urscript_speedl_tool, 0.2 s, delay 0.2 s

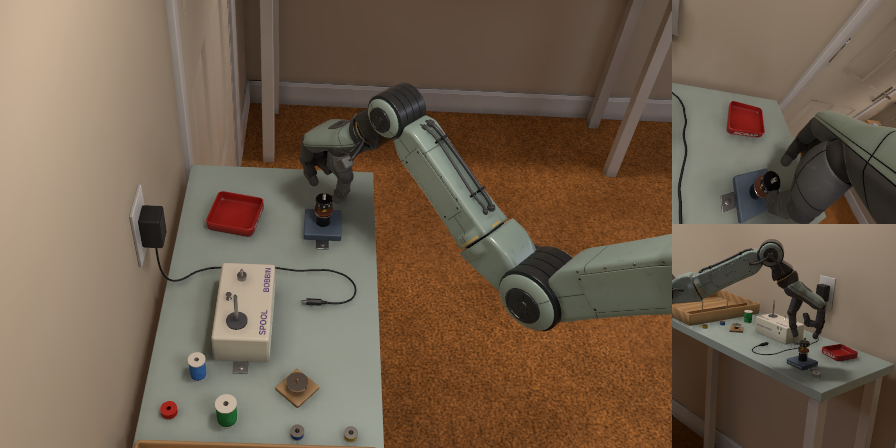R 30 945 1029, 0 100 0, -71 0 71, 25, tips 19 25 149, 19 86 150, 8 52 90, -13 48 80. Camera 1051, 4 71 70, 100 -5 0

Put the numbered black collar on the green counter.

speedl(in_tool([0.005, 0.000, 0.033, 0.00, 0.00, 0.00]), a=5)
rq_move(218)
set_thumb([-0.001, 0.030, 0.000])
set_index([0.007, -0.036, 0.000])
set_middle([0.000, 0.000, 0.000])
set_ring([0.000, 0.000, 0.000])
